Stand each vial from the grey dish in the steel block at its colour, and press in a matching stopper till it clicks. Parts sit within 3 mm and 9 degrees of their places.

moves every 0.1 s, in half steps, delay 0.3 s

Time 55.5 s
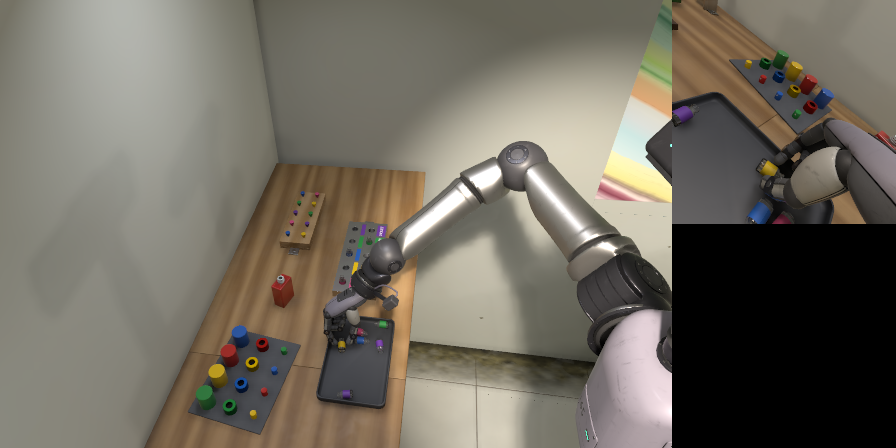C541 R490715410500594466400500499007t513525604i513554605m505536562r492534555e574637445

Rt499497500i499502500
hold
Rt499504500i500495500
Ri501496500
Ri501496500
Rt500504500i501495500
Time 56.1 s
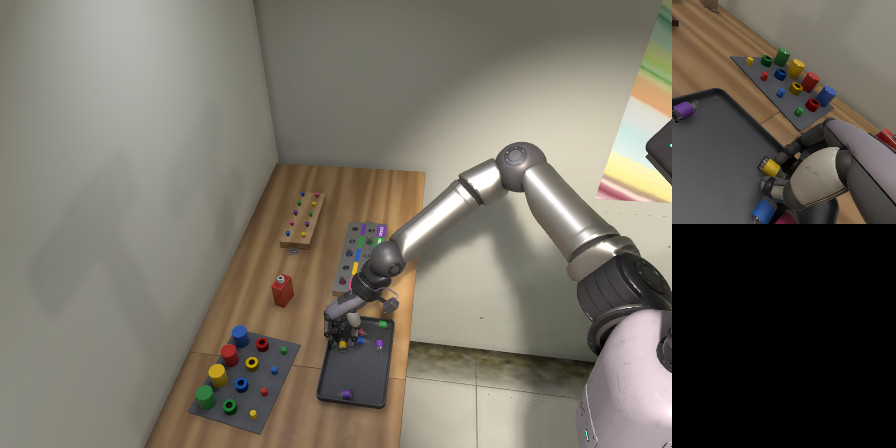C541 R490716410500594466400500499009t513524604i513555605m506536563r492534556e574637445

Rt500502499i500497499m500500499
Rt501506498i501494498m500500498r500500498
Rt501510496i501490496m500500497
Rt501508498i501494498r500500497
Rt500504499i500497499m500500497
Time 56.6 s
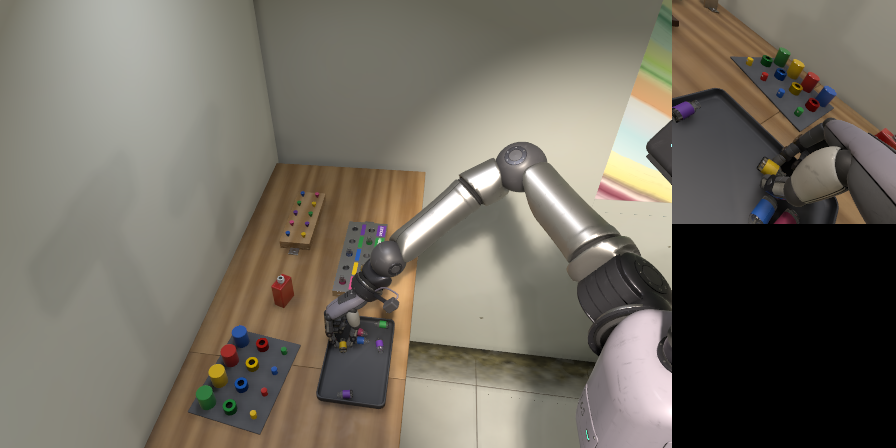C541 R490715410500594466400500499005t513526604i513551605m506536563r492534556e574637445

Rm500500497r500500498
Rr500500498
Rm500500498r500500498
hold
hold
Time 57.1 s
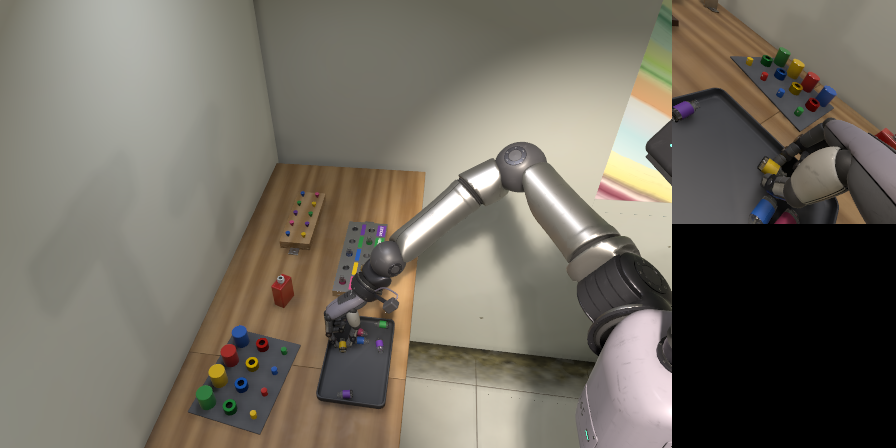C541 R490716410500594466400500499004t513527604i513551605m506537558r492534552e574637445

R500482498t500503499r500501499e511502504
R500464498504500499500e515494503
R500446502516504499500
R502440510530506499500i500497499
R503448528540510499500
R504460544545512500500
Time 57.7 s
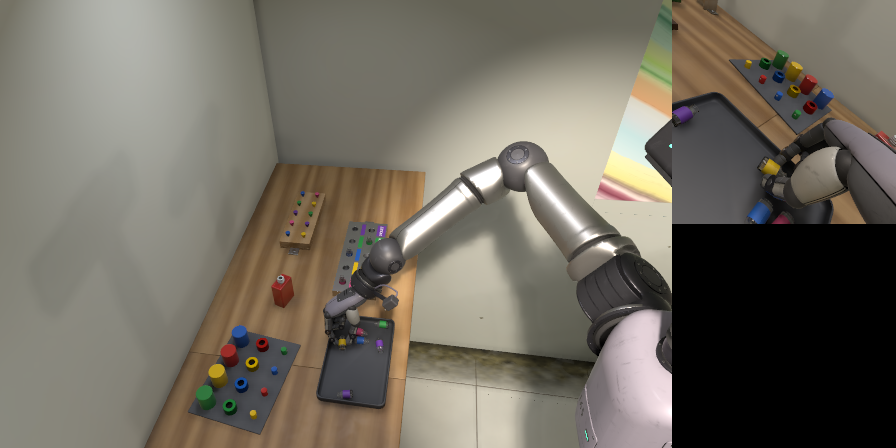C541 R490712410500595468400500499004t513527604i513551605m506537557r492535550e576636446

R504472558547512500500
R503478562548512498500
R501484563548512496500
R501486563548512496500
R501488563548512496500
